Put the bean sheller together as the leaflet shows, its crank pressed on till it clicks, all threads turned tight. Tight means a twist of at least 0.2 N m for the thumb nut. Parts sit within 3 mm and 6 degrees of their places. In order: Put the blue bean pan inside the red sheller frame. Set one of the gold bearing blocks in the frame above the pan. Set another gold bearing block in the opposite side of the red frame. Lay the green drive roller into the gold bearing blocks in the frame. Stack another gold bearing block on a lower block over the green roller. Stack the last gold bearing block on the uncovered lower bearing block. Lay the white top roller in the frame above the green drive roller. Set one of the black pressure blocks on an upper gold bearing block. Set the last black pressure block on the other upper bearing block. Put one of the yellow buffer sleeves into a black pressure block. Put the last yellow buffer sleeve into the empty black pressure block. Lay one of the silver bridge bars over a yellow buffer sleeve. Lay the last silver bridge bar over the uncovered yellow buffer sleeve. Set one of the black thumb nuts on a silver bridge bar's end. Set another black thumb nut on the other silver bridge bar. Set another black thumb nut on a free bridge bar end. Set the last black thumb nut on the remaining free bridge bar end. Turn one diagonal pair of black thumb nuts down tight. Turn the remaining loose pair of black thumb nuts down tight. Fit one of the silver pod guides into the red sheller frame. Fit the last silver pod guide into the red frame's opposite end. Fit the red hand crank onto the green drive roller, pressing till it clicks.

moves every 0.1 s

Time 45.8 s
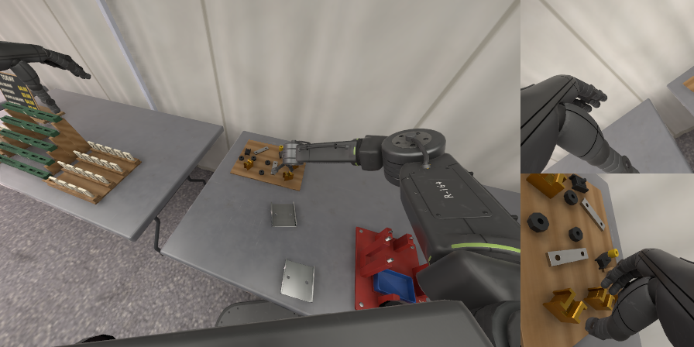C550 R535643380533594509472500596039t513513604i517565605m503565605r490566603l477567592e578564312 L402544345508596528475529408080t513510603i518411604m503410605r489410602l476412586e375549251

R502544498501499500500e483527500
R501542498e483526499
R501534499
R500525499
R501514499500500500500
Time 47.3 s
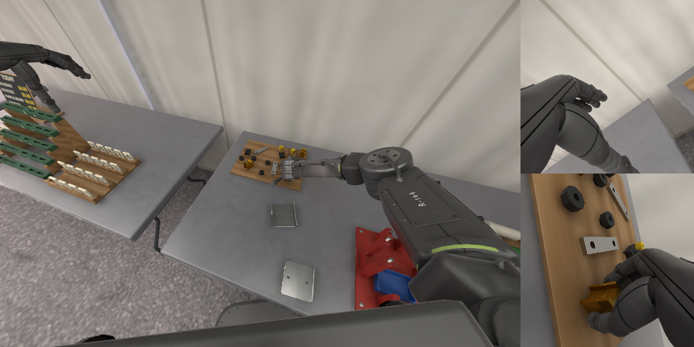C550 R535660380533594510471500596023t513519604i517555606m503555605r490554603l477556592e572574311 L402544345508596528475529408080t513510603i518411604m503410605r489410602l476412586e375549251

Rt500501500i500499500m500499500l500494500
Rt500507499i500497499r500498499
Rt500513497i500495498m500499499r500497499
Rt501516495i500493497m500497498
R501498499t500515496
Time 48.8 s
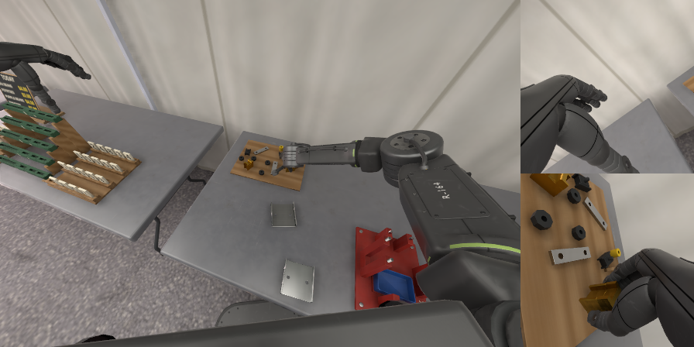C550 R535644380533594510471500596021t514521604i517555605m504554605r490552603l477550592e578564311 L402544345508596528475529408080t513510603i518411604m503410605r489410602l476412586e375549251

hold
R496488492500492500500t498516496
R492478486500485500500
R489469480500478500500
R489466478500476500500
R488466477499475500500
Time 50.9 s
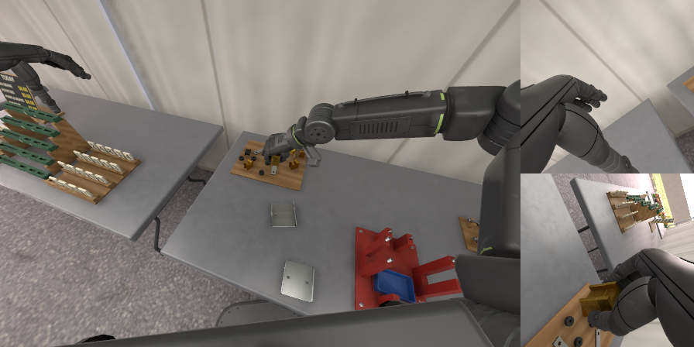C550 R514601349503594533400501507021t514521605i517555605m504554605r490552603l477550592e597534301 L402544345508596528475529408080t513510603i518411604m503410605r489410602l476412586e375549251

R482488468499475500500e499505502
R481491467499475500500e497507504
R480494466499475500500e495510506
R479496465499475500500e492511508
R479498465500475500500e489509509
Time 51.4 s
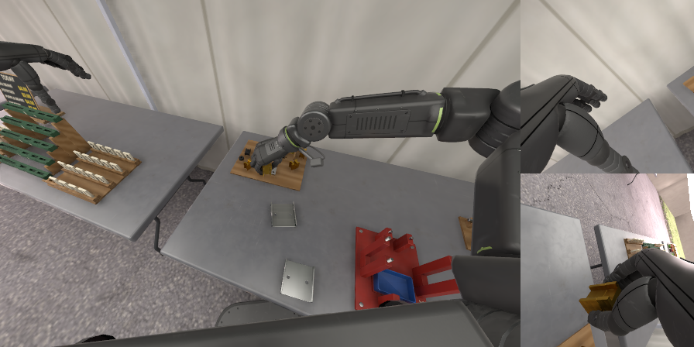C550 R507598338494595531403502476021t514521605i517555605m504554605r490552603l477550592e596536302 L402544345508596528475529408080t513510603i518411604m503410605r489410602l476412586e375549251

R479499465500475500500t497516495m500497499r500496498
R479499465500475500500
R481499466499476500500
R487499475499483500500
hold
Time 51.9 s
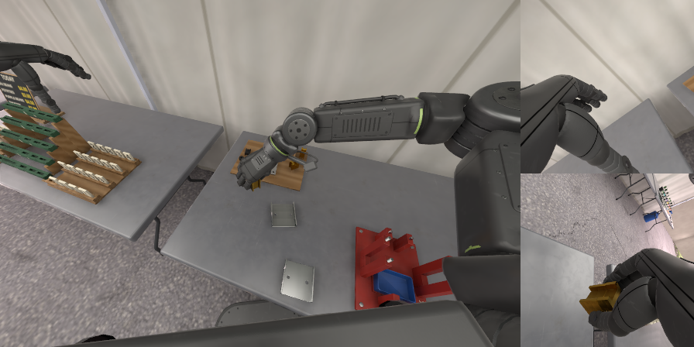C550 R498598323484595527418502443021t513521604i517554605m504554605r489553603l477550592e592539306 L402544345508596528475529408080t513510603i518411604m503410605r489410602l476412586e375549251

R498499494
hold
hold
hold
B499499496
B497495485
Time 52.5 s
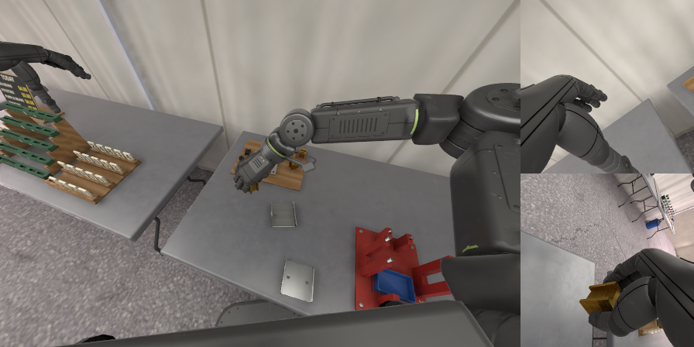C550 R497598322483595526420502441021t512521604i517554605m504554605r489553603l477550592e591540306 L402544345508596528475529408080t513510603i518411604m503410605r489410602l476412586e376549251

B493489469
B490482453
B486478440
Rt499516496r501496499 B484475431
B483474426
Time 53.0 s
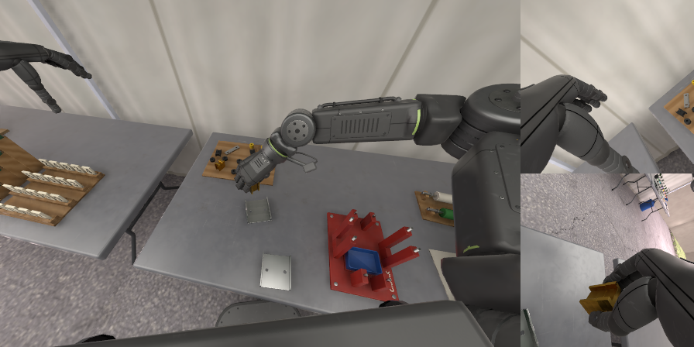C550 R497598322483595526419501441021t512521604i517554605m504554605r489553603l477550592e591540305 L403544345507596528475529408080t513510603i518411604m503410605r489410602l476412586e375549250

B484474426
B484475430
B486478439
B489482450
B492488465
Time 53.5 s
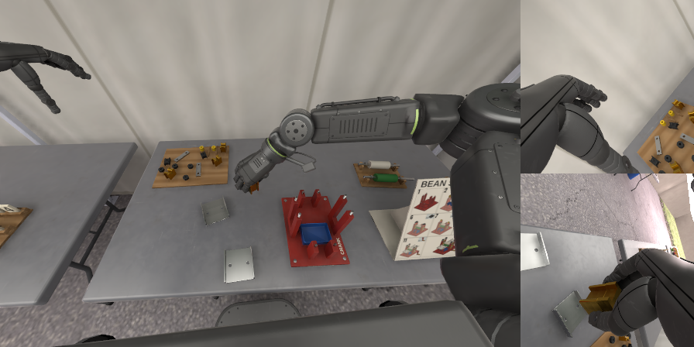C550 R496598322482595526419501441021t512521605i517554605m504554605r490553603l477550592e590540306 L402544345507596528475529408080t513510603i518411604m503410605r489410602l476412586e374549251

B496493482
B500496490
B504494483
B507488466
B510481450
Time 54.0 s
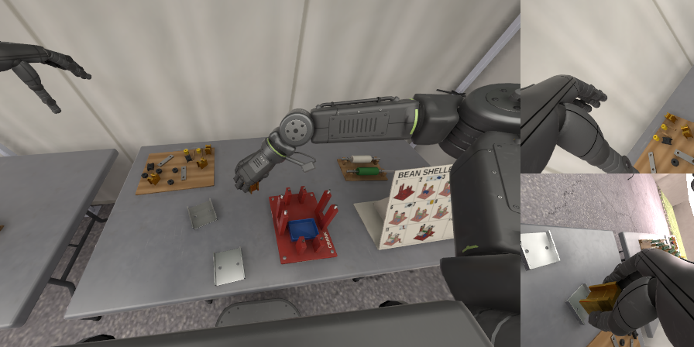C550 R497598322483595526419502441021t512521605i517554605m504554605r490553603l477550592e593540307 L403545345508596528476529408080t513510603i518411604m503410605r489410602l476412586e378549252

B512475438
Rt500516496i501491498m499497500 B513472430
R502498498 B513471426
B513472427
B513474432
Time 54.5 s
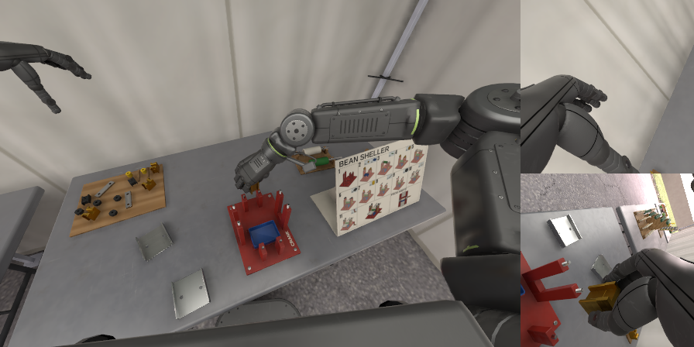C550 R497598322483595526419501441021t513521605i519554606m503554606r490553603l477550592e591540305 L402544345507596528475529408080t513510603i518411604m503410605r489410602l476412586e375549250

B511478442
B508482454
B505488470
B503495487
hold
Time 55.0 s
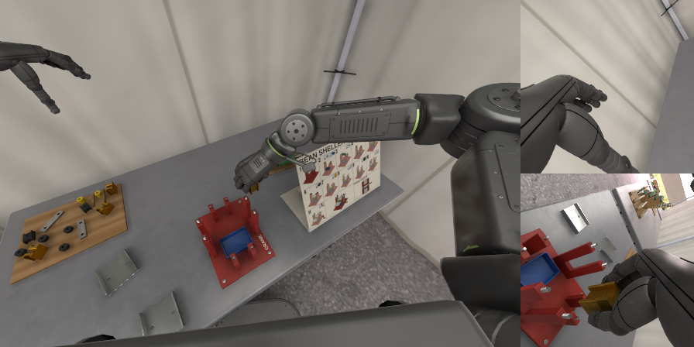C550 R496598321482595526419501441021t513521605i519554606m502554606r490553603l477550592e590540305 L402544345507596528475529407080t513510603i518411604m503410605r489410602l476412586e374549250

hold
hold
hold
hold
hold
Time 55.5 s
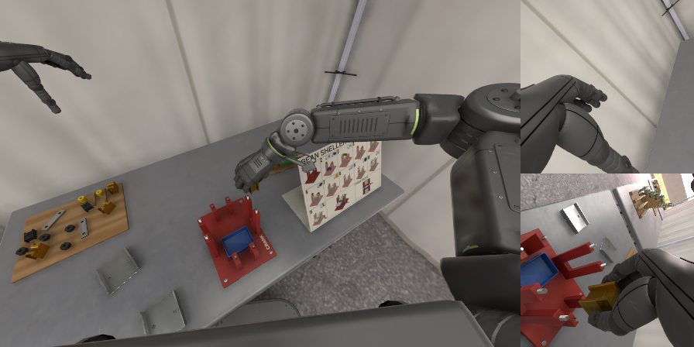C550 R497598322483595526419501441021t513521605i519554606m502554606r490553603l477550592e591540306 L402544345508596528475529408080t513510603i518411604m503410605r489410602l476412586e375549251

hold
hold
hold
hold
hold
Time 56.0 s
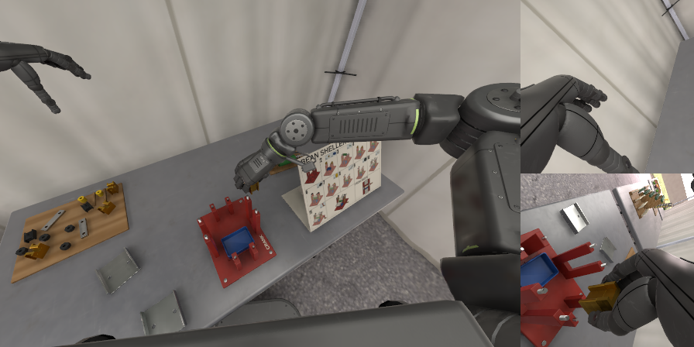C550 R497598322483595526419502441021t513521605i519554606m502554606r490553603l477550592e591540306 L402544345508596528475529408080t513510603i518411604m503410605r489410602l476412586e375549251

R501515498
R500532498t501516495i499491497m501497498
R500544497
R500545498e492521506
R500542497501500500500
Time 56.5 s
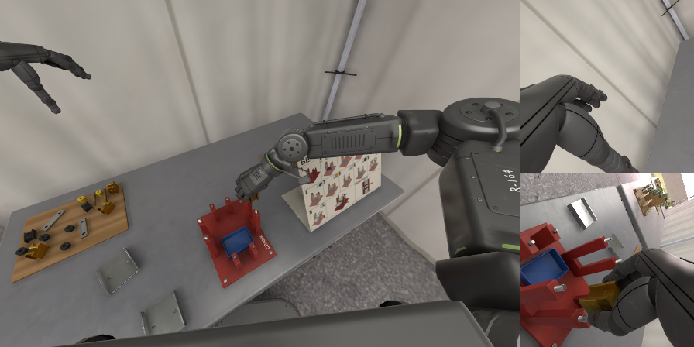C550 R496610322483595526419501441021t514521604i518554606m503554605r490552603l477550592e590546308 L402544345508596528475529408080t513510603i518411604m503410605r489410602l476412586e375549251

R501536498
R501524498
hold
hold
hold
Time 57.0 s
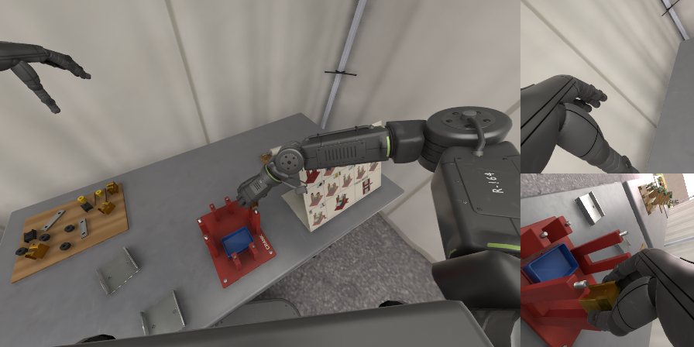C550 R496619321483595527419502441021t514521604i518554606m503554605r490552603l477550592e588550309 L402544345508596528475529408080t513510603i518411604m503410605r489410602l476412586e375549251

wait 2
R501499499
R501499498500501500500
R501499498499502501500t499516496i499491497
R500499497499503501500
R500499498499502501500
R501501498
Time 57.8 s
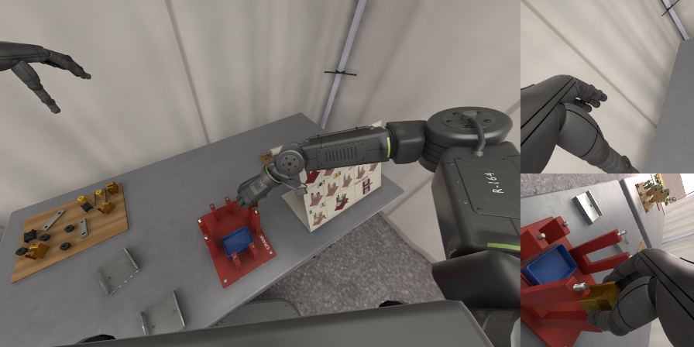C550 R496619321483595526418501443021t514521605i518554606m503554605r490552603l477550592e588550308 L402544345508596528475529408080t513510603i518411604m503410605r489410602l476412586e375549251

R501506499
R501512499
R501518499
R501523498501500501500e495512502
R502527498502500501500
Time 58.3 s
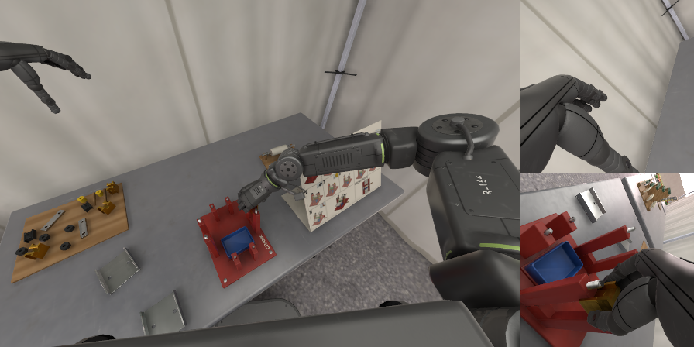C550 R496626321482595526418500443021t514521605i518554605m503554605r490552603l477550592e587553309 L402544345508596528475529408080t513510603i518411604m503410605r489410602l476412586e375549251

R502525498506500503500
R502517497513500507500t498516495m500498500
R503509496518500510500
R503503495522500513500
R502501494522499514500
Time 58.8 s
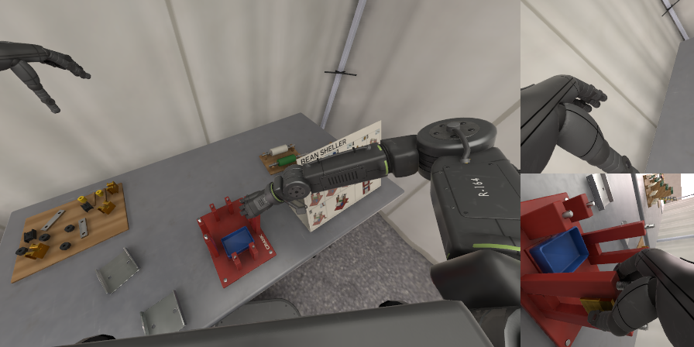C550 R496632321473586544417503444021t514521604i518554605m503554606r490553603l477551592e589555308 L402544345508596528475529408080t513510603i518411604m503410605r489410602l476412586e375549251

R501501494523499514500
R502501495523499514500
R503501496524500514500
R503501497524500514500
R502502497524501514500
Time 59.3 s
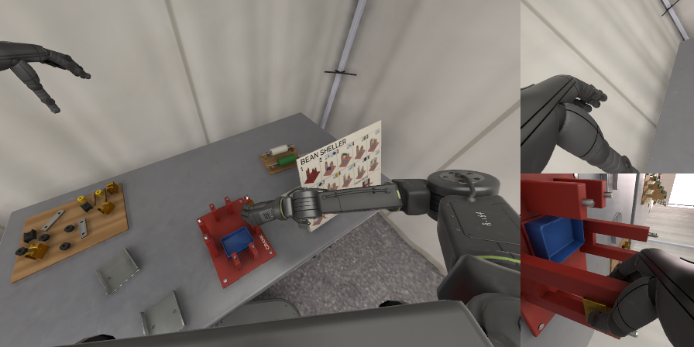C550 R496632320458562566417505444021t513520604i518554605m503554606r490552603l477550592e601575296 L402544345508596528475529408080t513510603i518411604m503410605r489410602l476412586e375549251

R502503497524501513500
R502504497524501513500
R502506498525500513500
R502508498524500513500
R502516498520500511500
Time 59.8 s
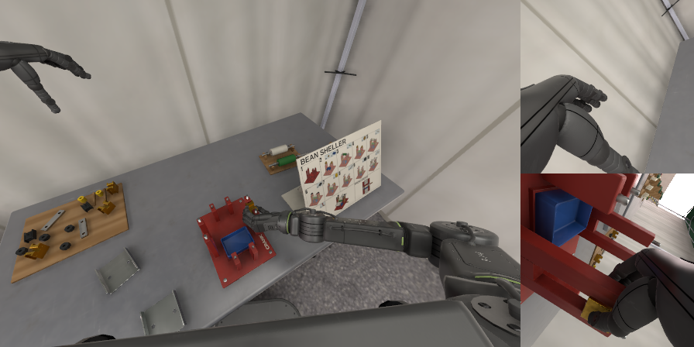C550 R496633320450530581416507446021t513520604i518554605m503554606r490550602l477550592e605595278 L402544345508596528475529408080t513510603i518411604m503410605r489410602l476412586e375549251

R502527498513501507500
R501537499
R501541499
R501538499
R501531499
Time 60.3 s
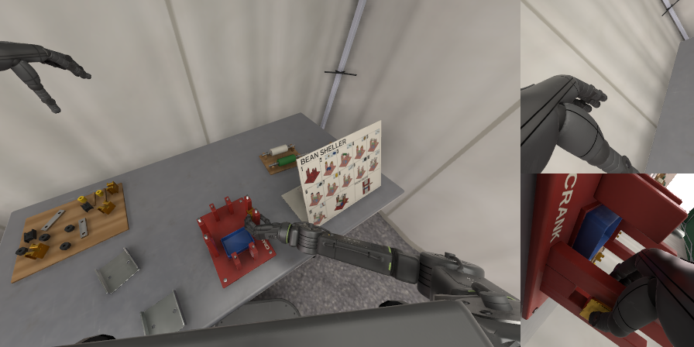C550 R497646321449521584415508447021t512521604i518554605m503554606r490549602l477550592e601607266 L402544345508596528475529408080t513510603i518411604m503410605r489410602l476412586e375549251

R500520498t500516496m500497499
R500511499
hold
hold
hold
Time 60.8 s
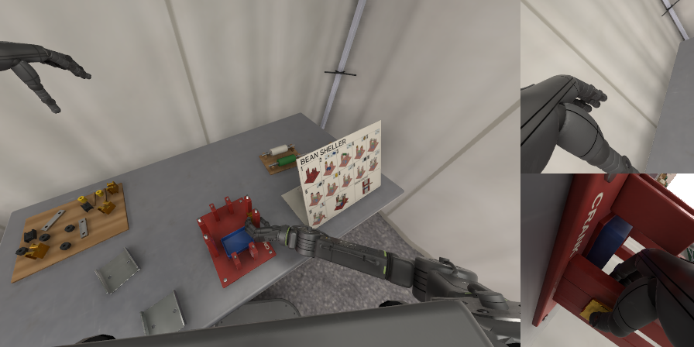C550 R496650321450521584415508447021t512520604i518554605m503554606r490549602l477550592e599610264 L402544345508596528475529408080t513510603i518411604m503410605r489410602l476412586e375549251

hold
Rt501508498i500496499m500498499
Rt501500500i500499500m500499500r500499500
Rt500499500i500501500m500501500r500501500l500501500
Rt500499500i500502500m500502500r500502500l500502500
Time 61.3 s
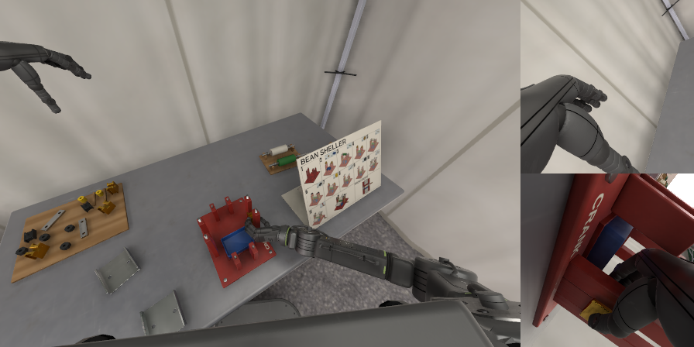C550 R496650321450521584415508447023t512518605i518555605m503554606r490549602l477550592e599610264 L402544345508596528475529408080t513510603i518411604m503410605r489410602l476412586e375549251

Rt500499500i500503500m500503500r500503500l500503500
Rt500498500i500503500m500504500r500504500l500504500
Rt500494500i500507500m500509500r500511500l499511500
Rt501496500m500507500r500511500l500511500
Rt501499500m500504499l500510500
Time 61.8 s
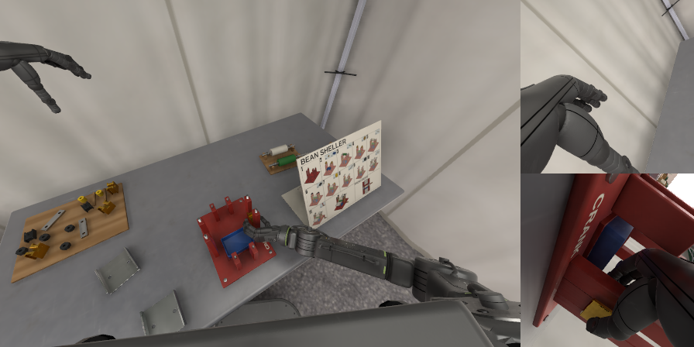C550 R496650321450521584415508447036t512514605i518562605m503563606r490561602l477562592e599610264 L402544345508596528475529408080t513510603i518411604m503410605r489410602l476412586e375549251

hold
R502490498 L496508498499496500500t500495501i500505501m500506500r500506500l500504502
R503472496r499501500 L487525498498488499500t500489501i500511501m500511500r500511500l500508504
R504455494 L479541497497481498500t500489501i500512501m500512500r500512500l500508504
R504444493 L473551496496476497500t500488500i500512500m500512500r500512500l500506503
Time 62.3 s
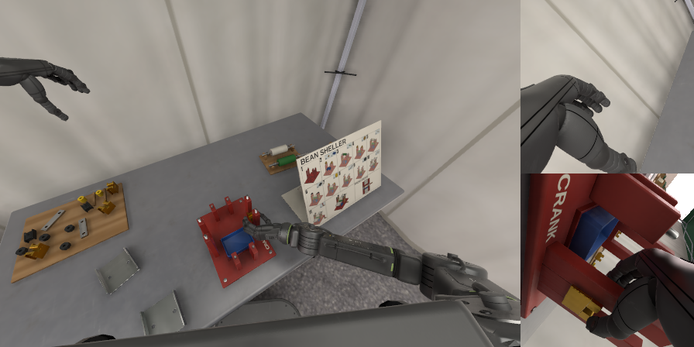C550 R497644320450521584415508447035t512515604i518563605m503563605r489564602l477565592e602607265 L399550345506596527485528405068t513501605i518421606m503420605r490420602l476419589e374550248

R505441492 L471554496496475497500t500489500i500511500m500512500r500512500l501507503
R505440492 L471555496495475498500t500488500i500511500m500512500r500512500l501509502
R505440492 L471555497495475498500t500486500i500506500m500504500r500506500l500509501
R505440492 L471555497495474498500t500499500i500501500m500501500r500501500l500501500
R506441497499501500500 L471555497496474498500t500500499i500501500m500501500r500501500l500503500
